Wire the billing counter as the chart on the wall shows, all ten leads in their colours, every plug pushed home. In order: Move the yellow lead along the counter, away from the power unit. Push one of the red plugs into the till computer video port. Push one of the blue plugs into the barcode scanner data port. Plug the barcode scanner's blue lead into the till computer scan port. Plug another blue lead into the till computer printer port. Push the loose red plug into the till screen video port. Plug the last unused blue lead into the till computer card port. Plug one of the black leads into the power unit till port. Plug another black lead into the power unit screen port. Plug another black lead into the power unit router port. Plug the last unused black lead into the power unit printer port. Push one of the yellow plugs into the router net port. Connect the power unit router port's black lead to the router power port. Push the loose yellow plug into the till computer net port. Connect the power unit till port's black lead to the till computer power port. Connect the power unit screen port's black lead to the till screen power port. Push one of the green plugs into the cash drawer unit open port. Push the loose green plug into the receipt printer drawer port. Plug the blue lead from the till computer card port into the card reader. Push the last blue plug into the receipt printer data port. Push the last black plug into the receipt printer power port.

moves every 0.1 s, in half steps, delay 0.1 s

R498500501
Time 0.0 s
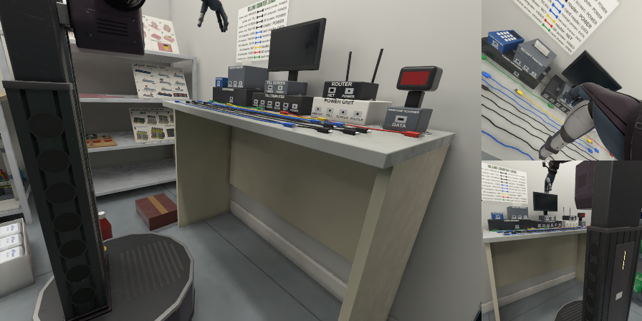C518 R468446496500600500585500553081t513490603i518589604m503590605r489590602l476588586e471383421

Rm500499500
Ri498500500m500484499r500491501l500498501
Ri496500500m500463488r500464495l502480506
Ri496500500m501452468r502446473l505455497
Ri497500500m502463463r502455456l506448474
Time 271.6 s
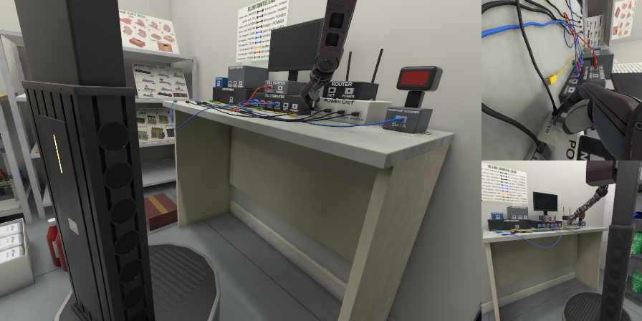C518 R565513453551578537441500581000t516532604i514550605m506537553r491536547l482535543e540433375

hold
R515502508
Rt497520491i503478490
hold
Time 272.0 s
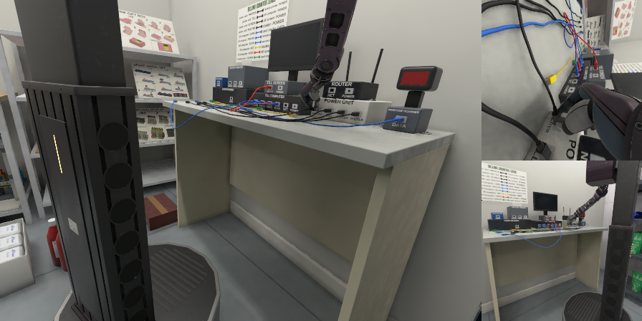C518 R565514453551578537441500581000t517532604i514550605m506537553r491536547l482535543e540433375

hold
R515498508t498526487i504472485
R516498506t498527486i505471484
R517498508
Ri505470483
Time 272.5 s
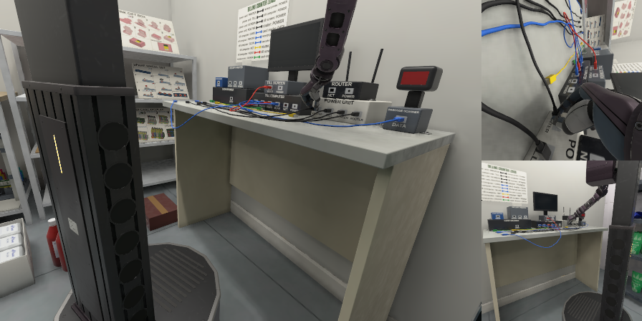C518 R565513453551578537441500581000t516532604i514550605m506537553r491536547l482535543e540433375

R513502509
R511504508
R512504507
R514506507
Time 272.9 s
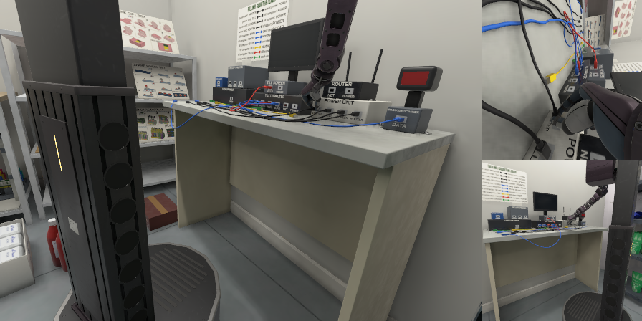C518 R566514453551578537441500581000t515532604i514550605m506537553r491536547l482535543e540433376

R516504506
R515502504
R516500506
R515498508
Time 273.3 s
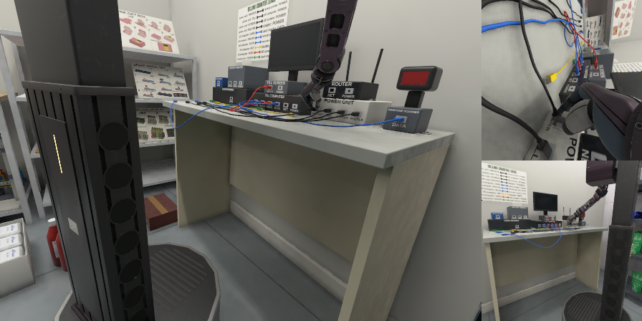C518 R566514453551578537441500581000t515532604i514550605m506537553r491536547l482535543e540433376

hold
R513500509
Rt498528486i505471484
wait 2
Rt498515494i502484494
Rt501500500i500499500
Rt500498500i500502500
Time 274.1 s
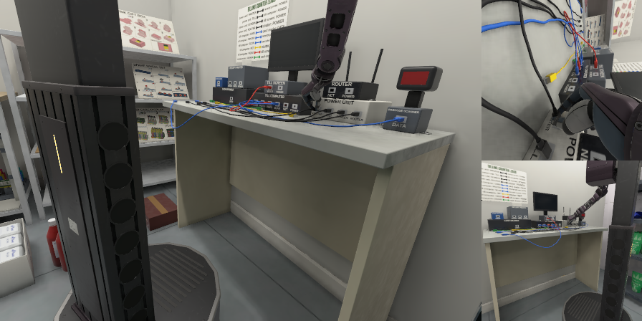C518 R566514453551578537441500581000t515531604i514550605m506537553r491536547l482535543e540433376

R513502509t499496500i500504500
Rt499496500i500503500
Ri500502500
Ri500502500
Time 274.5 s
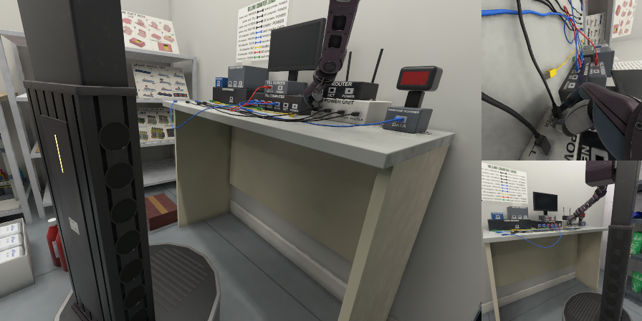C518 R568514455551578537441501581005t515528604i514553605m506537553r491536547l482535543e540433377

Ri500502500
R492492497t499497500i499500500m500499503r500500501l500500501
R481480491500498500500m500500505r500500503l500498504
R474470488t498497500i499500500m500500505r500499503l500499503
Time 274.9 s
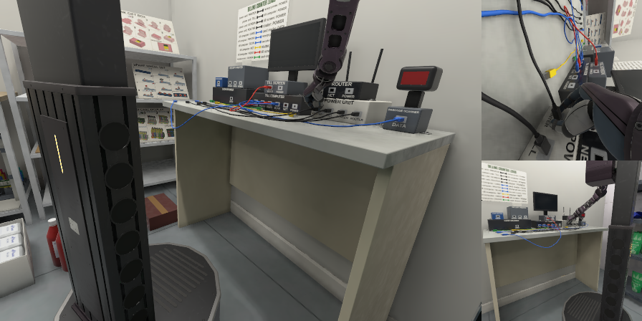C518 R568513454552577537442501581008t515525604i513555605m506537554r491536547l481535543e540432375

R477466489501496497500m499500505r500498506l501498504
R485472492m499500504r500499503l500500503
R492484497m500499503r500500503l500500501
Rm500500503r500500502l500500501
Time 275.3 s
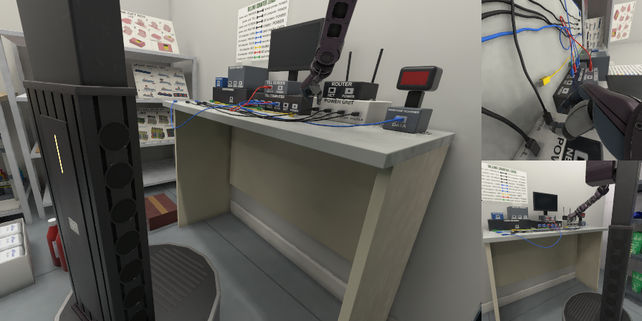C518 R564507452552577538440501580010t513523604i513556605m505537560r491534553l482534548e540428371

Rl501500501
hold
Rr500500501
Rl500500501
Rr500499501
hold
Rl500499501
hold
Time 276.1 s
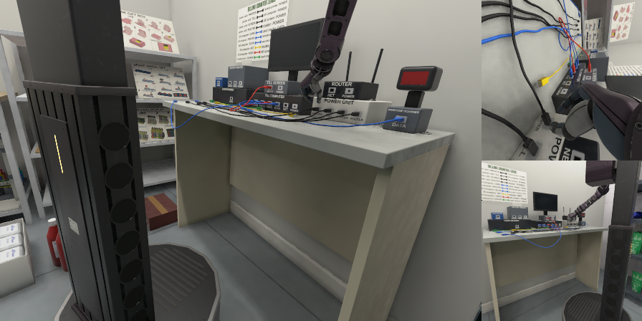C518 R564507452552577538440501580010t513523604i513556605m505537562r491533556l482533550e540428371

R496498500t500498500i500502500
R487496500500506500500l501500500
R472494497500512500500
R449492495500520500500
R432488492500526500500
